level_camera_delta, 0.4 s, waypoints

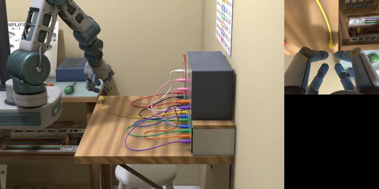R -180 539 1935, 7 80 60, -63 -43 65, 29, tips 0 -24 157, 24 0 158, 0 24 157, -24 0 158. Base. Camera 604, 0 29 96, 100 2 0

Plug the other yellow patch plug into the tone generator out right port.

R502544502500500500499t500500501i500500500m500500501r499500501 B500500500
